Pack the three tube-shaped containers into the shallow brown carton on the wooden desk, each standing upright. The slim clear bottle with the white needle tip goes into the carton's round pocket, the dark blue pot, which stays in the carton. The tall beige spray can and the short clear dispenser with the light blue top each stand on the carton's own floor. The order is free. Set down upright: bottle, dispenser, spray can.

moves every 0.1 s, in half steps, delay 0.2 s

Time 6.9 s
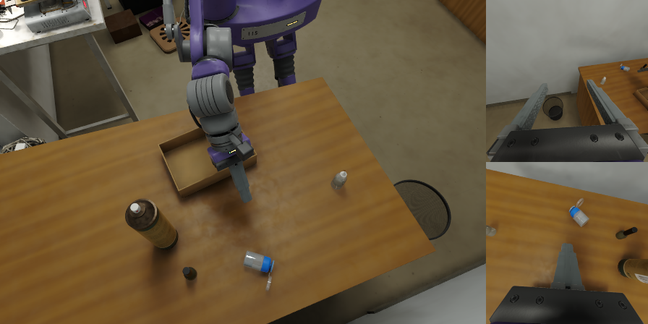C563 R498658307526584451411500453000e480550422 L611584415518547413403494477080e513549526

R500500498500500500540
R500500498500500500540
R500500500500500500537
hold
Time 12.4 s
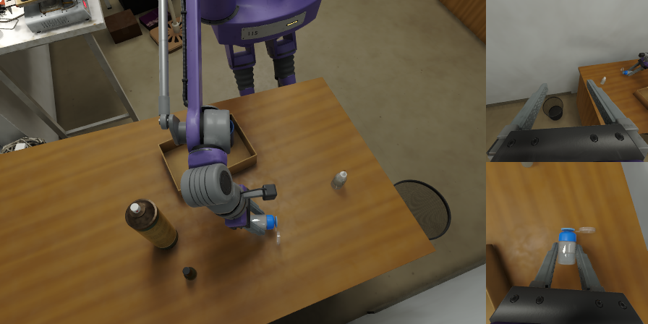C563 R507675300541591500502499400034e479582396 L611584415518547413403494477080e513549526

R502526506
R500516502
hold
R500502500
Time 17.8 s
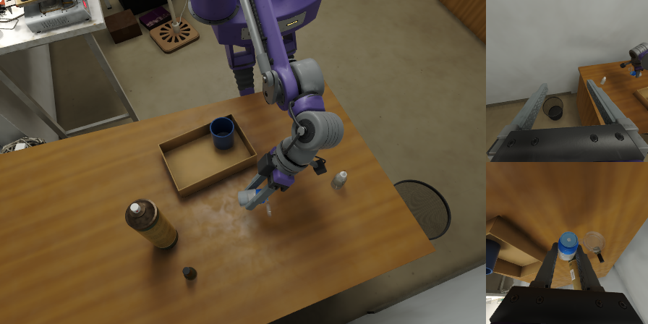C563 R498665310453585478503477403033e498567409 L611584415518547413403494477080e513549526

R483496519481512467500
R483496519483512467500
R483496519485510467500
R483494519485510465500
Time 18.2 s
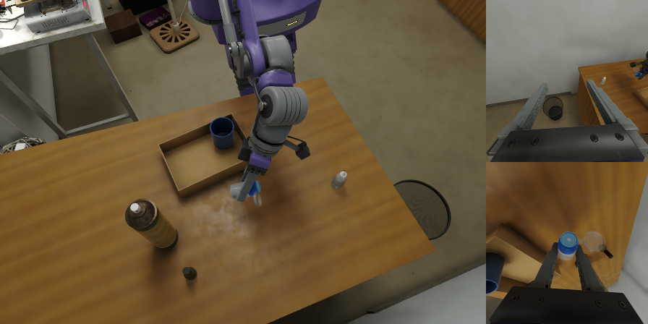C563 R494664315474591467485463408033e489554419 L611584415518547413403494477080e513549526

R481494519487512465500
R481494519489512466500
R483494519489512466500
R483494519489512466500
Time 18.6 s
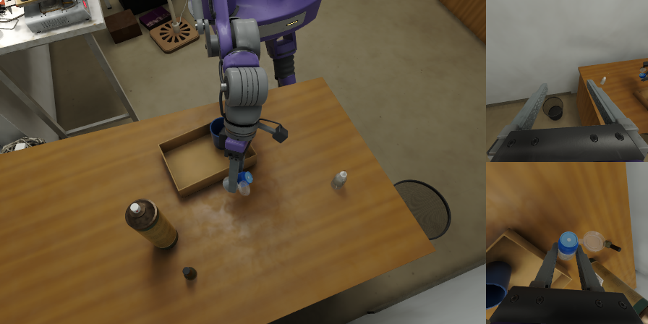C563 R491663319492591460469460414033e484549425 L611584415518547413403494477080e513549526

R483494521492510464500
R483492521493510464500
R483492521495510464500
R483492519497510464500
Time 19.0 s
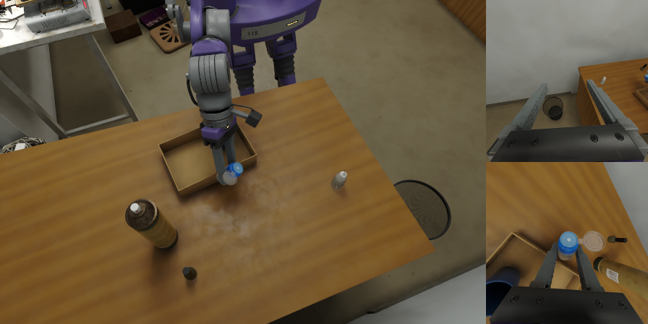C563 R487661324515587453450466421033e478545431 L611584415518547413403494477080e513549526

R481492521498508462500
R481492521500508462500
R481492521500508462500
R483492523501508464500
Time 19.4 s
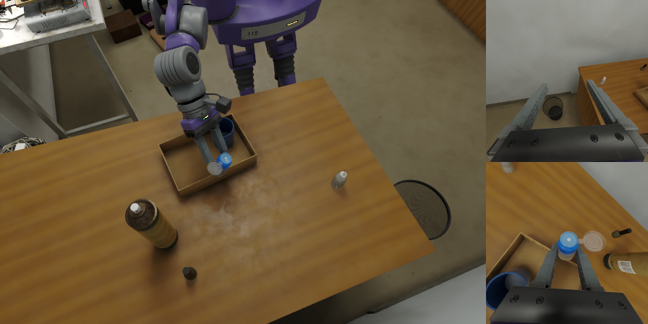C563 R483659328533580450438478425033e475544432 L611584415518547413403494477080e513549526

R479494527503506466500
R469500533503504474500
R467508533501502484500
R477520523500500492500
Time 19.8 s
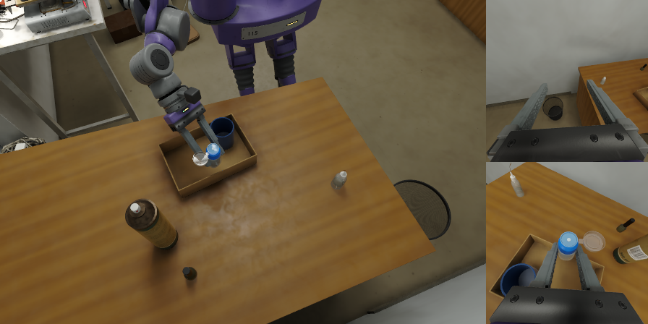C563 R478658335551569448430498428033e468545430 L611584415518547413403494477080e513549526

R488524509
R496514504
hold
hold
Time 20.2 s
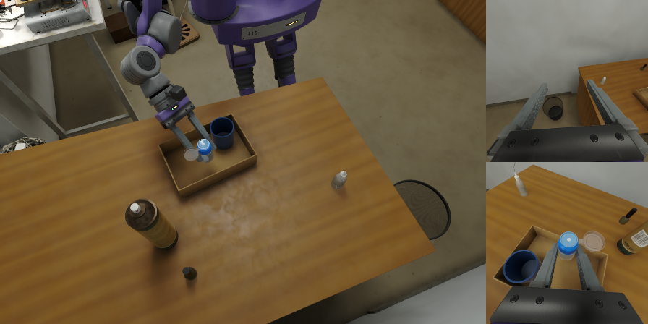C563 R474662338553567448430500428033e466547427 L611584415518547413403494477080e513549526

hold
R500524498
R500548498
R500554498
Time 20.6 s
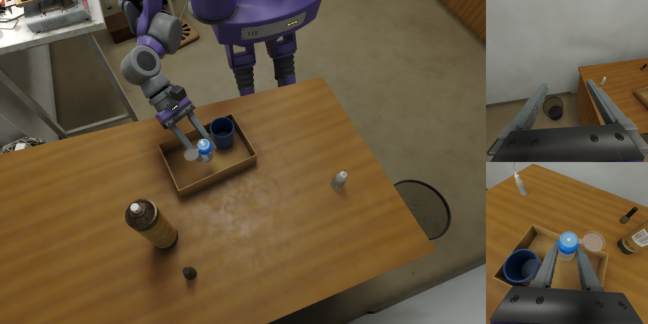C563 R474662338553567448430500428033e465547427 L611584415518547413403494477080e513549526

R500546500
R500534502
R500522502
R500512500
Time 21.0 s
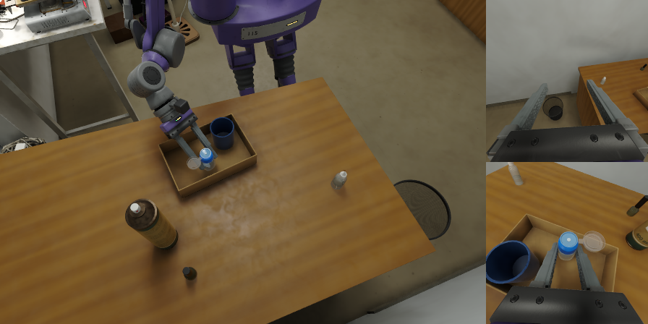C563 R474673338553567448430500428033e463554419 L611584415518547413403494477080e513549526

hold
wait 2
R500500500
R500504500
R500508500
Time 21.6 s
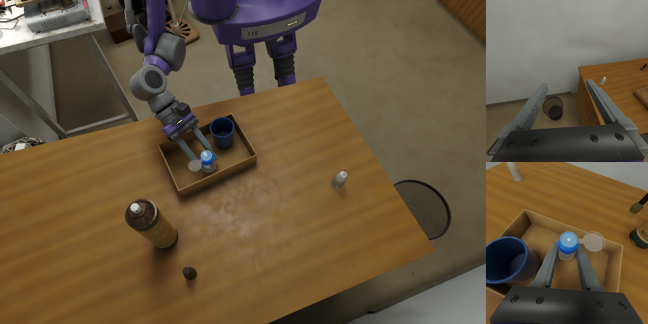C563 R474675338553567448430500428033e462556416 L611584415518547413403494477080e513549526

R500510500
R500510500
R500510500
R500500500
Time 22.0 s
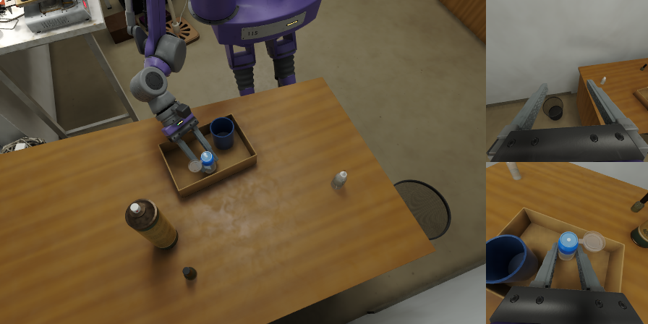C563 R474677338553567448430500428033e461558415 L611584415518547413403494477080e513549526

hold
hold
hold
hold
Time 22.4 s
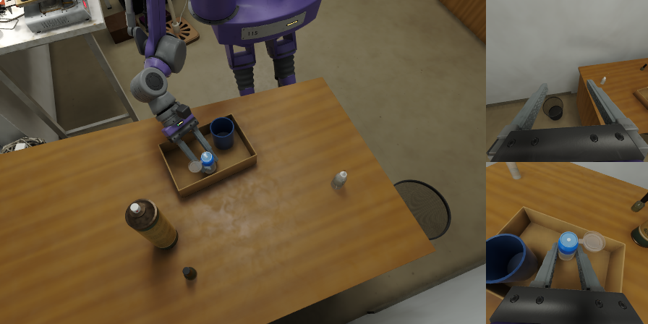C563 R474677338553567448430500428033e461557415 L611584415518547413403494477080e513549526

hold
R500500500500500500513
hold
hold
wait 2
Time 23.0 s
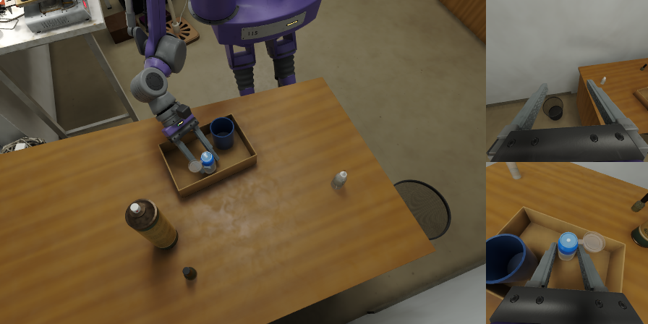C563 R474677338553567448430500428046e461557415 L611584415518547413403494477080e513549526

hold
R488486511
R473468525
R462452536
R460444542
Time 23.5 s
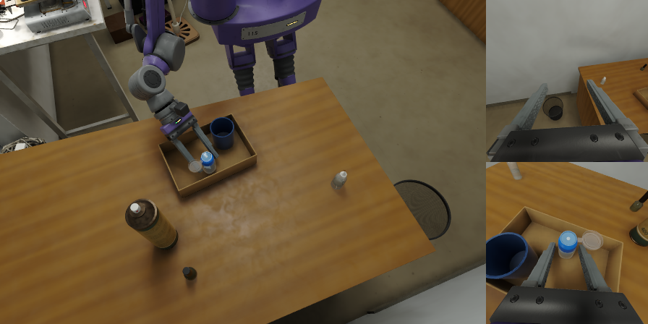C563 R472675339553567448430500428046e461556416 L611584415518547413403494477080e513549526

R487442535502500502500
R521446525504500504500
R562464507506500506500
R587482490508500508500
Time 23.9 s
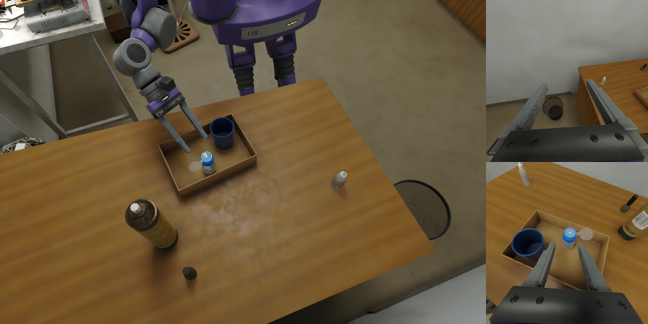C563 R469662348552569449430500428046e464545431 L611584415518547413403494477080e513549526

R597490480510498510500
R599492478510498510500
R599494480508500508500
R599494480508500508500
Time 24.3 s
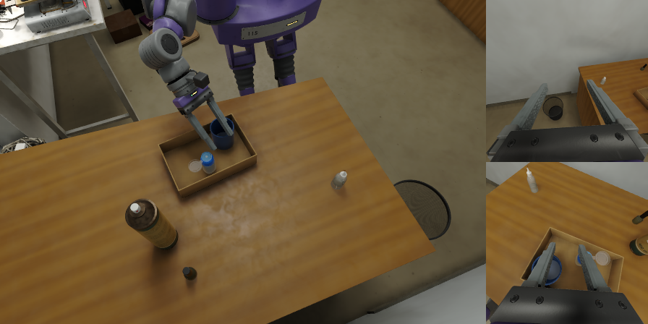C563 R486659345548575454431500428046e472542437 L611584415518547413403494477080e513549526

R597494478508498508500
R597492478510498508500
R597494480510498510500
R599494480508500510500
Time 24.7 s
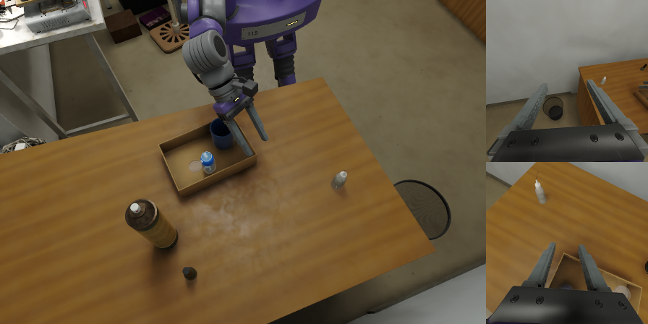C563 R508657340543581460431500427046e478541438 L611584415518547413403494477080e513549526

R599492480508500508500
R597492480510498508500
R591494480510498508500
R585494481508498508500
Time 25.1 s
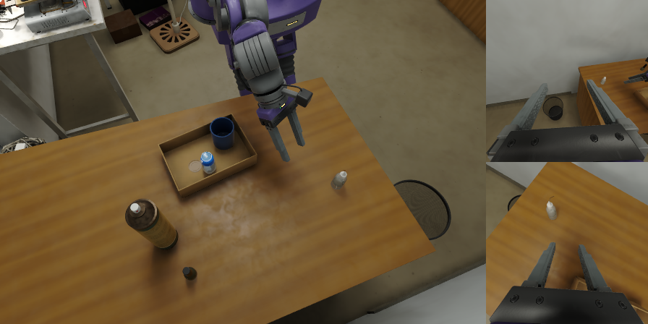C563 R532656335536587467432500427046e486543435 L611584415518547413403494477080e513549526

R575494485506500506500
R563496489504500504500
R548496490
R536498492
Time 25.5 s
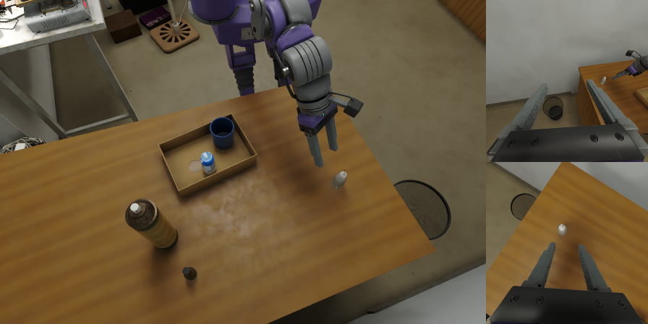C563 R548655332531591471432500426046e492547430 L611584415518547413403494477080e513549526

R518498495
hold
R500500500
hold
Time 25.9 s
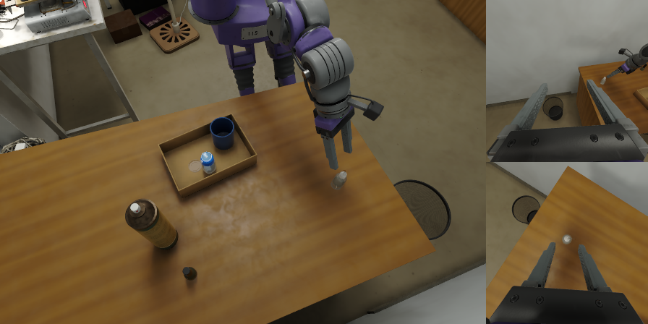C563 R553654330531591472432500426046e494549429 L611584415518547413403494477080e513549526

R502504500
R506520494
R513540487
R517548483
R517548485
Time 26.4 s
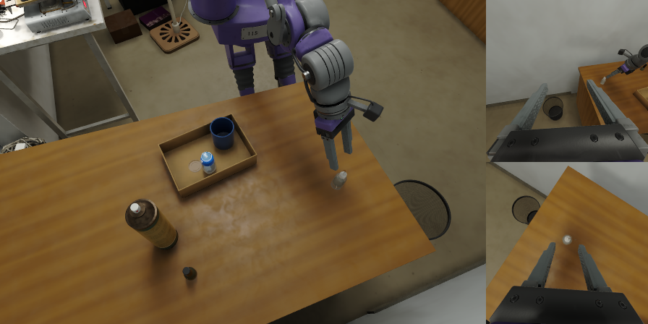C563 R554656330531591471433500426046e495550428 L611584415518547413403494477080e513549526

R514538489
R510528492
R504514496
hold
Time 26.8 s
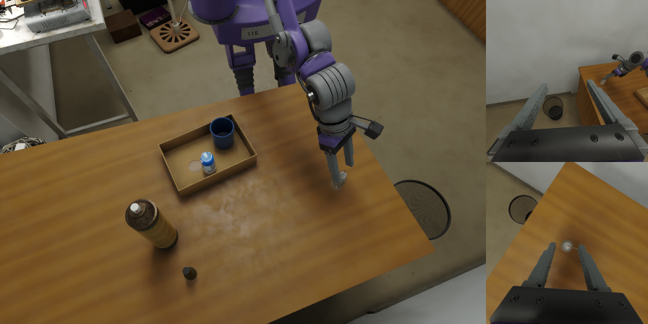C563 R557666327531591471433500426046e499556421 L611584415518547413403494477080e513549526

hold
R500500500500500500460
R500500500500500500460
R500500500500500500460
R500500500500500500461
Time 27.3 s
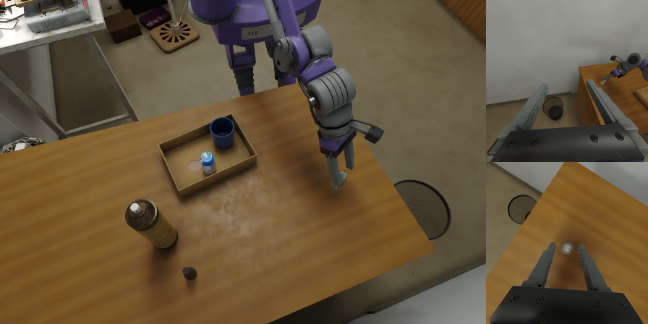C563 R558668326531591471433500426046e499557420 L611584415518547413403494477080e513549526

hold
hold
R500496500
R500476500
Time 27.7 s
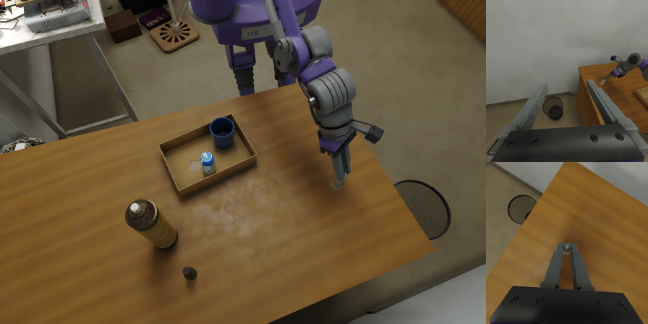C563 R558668326531591471433500426016e499557420 L611584415518547413403494477080e513549526

R498454500
R490430504500504500500
R476414509500508500500
R453416520500512500500
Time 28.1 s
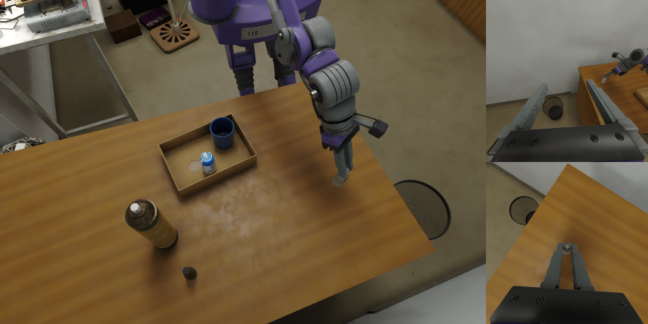C563 R557661326531591471432500426016e498555422 L611584415518547413403494477080e513549526

R433428529500514500500
R414450538500516500500
R402472542500516500500
R400488544500514500500
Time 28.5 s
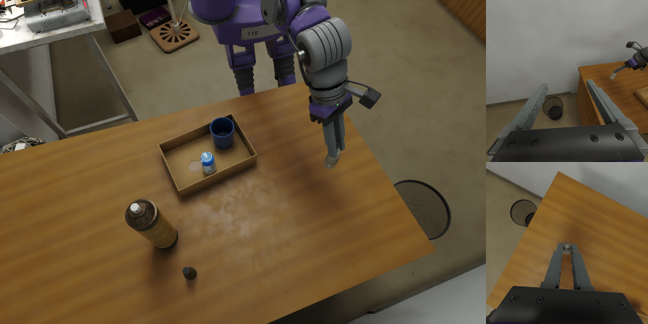C563 R546644331528591469426500433016e491545434 L611584415518547413403494477080e513549526

R398498544500514500500
R398500546500516502500
R398500546502516502500
R398500546502514502500
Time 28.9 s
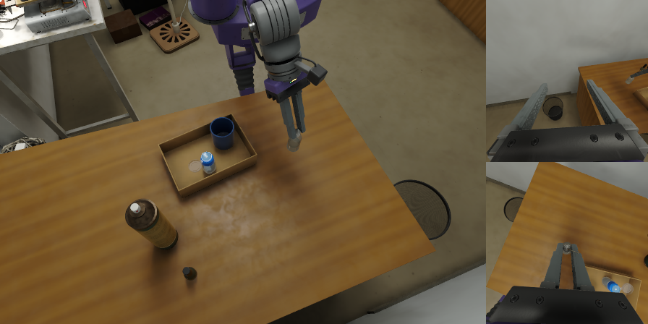C563 R521641342524590465418500443016e481537451 L611584415518547413403494477080e513549526

R398502544500514500500
R402502542500516500500
R406504540500514502500
R420508537500510502500
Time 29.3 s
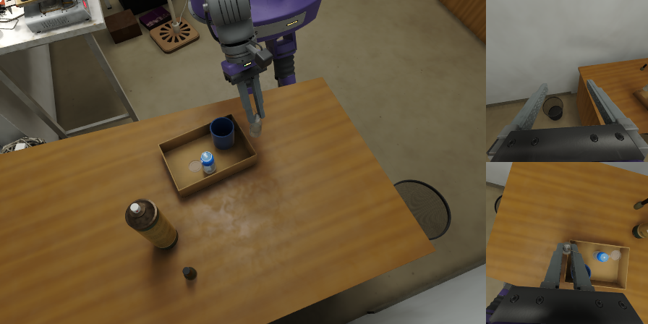C563 R501641351521590463413501452016e478535460 L611584415518547413403494477080e513549526

R435512529500508502500
R453518520502506500500
R471520513
R486514505
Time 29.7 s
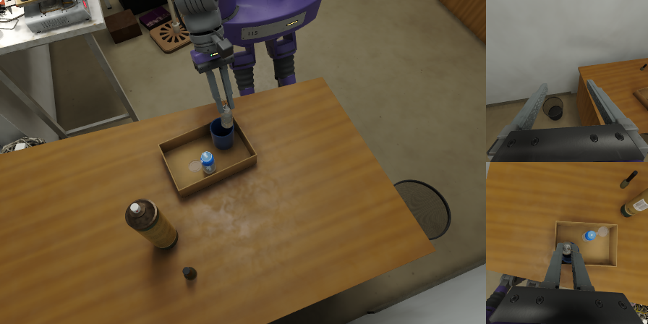C563 R485643359518590461409500458016e478534469 L611584415518547413403494477080e513549526

hold
hold
R502500500
hold
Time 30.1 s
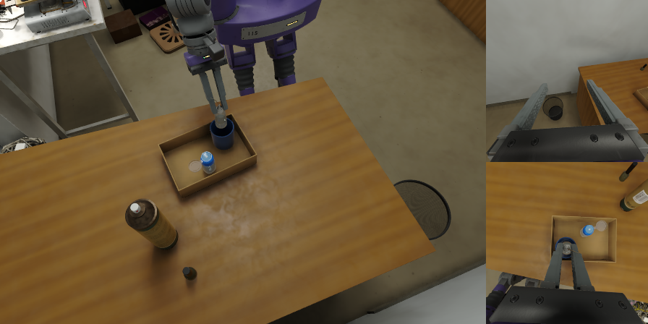C563 R482646360518591462409500459016e478534467 L611584415518547413403494477080e513549526

hold
hold
R500524500
R500548502
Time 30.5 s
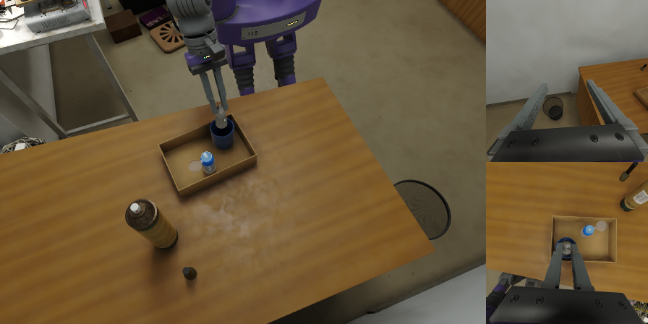C563 R483646360518591462409500459016e478534467 L611584415518547413403494477080e513549526

R500562500
R500564500
R500556500
R500544500
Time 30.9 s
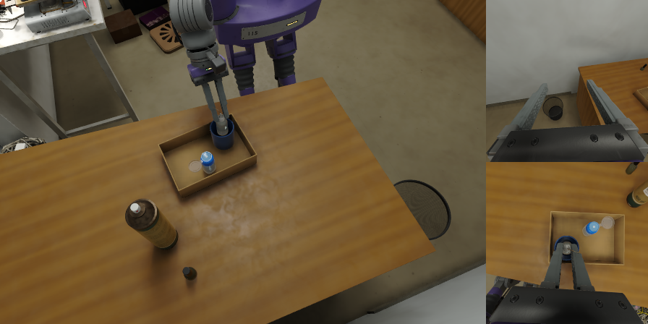C563 R483656360518591462409500459016e478535460 L611584415518547413403494477080e513549526

R500532500
R500522502
hold
hold
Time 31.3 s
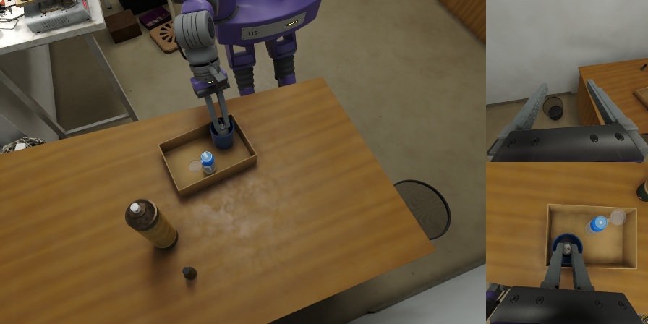C563 R483666360518591462409500459016e477537448 L611584415518547413403494477080e513549526

hold
R500500500
hold
hold
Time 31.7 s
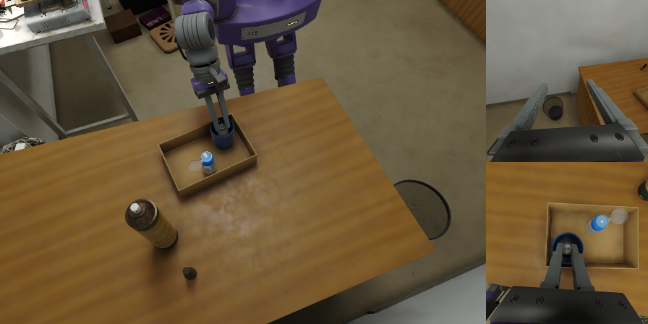C563 R483666360518591462409500459016e477537448 L611584415518547413403494477080e513549526

hold
R500500500500500500510
R500500500500500500507
hold
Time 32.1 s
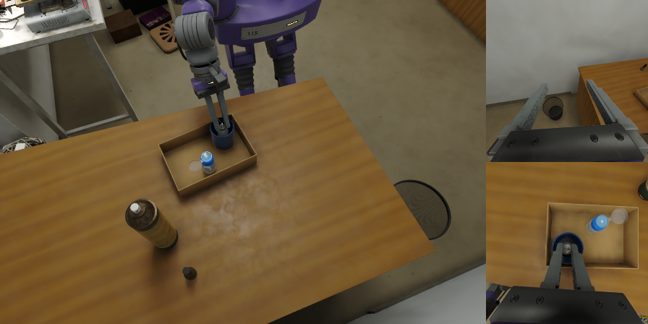C563 R483666360518591462409500459016e477537448 L611584415518547413403494477080e513549526

hold
hold
R496484506
R491464516
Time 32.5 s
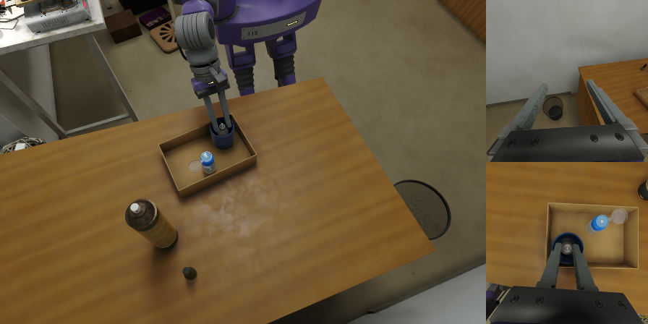C563 R483666360518591462409500459023e477537448 L611584415518547413403494477080e513549526

R489454522
R491454522
R496468512
R498488504
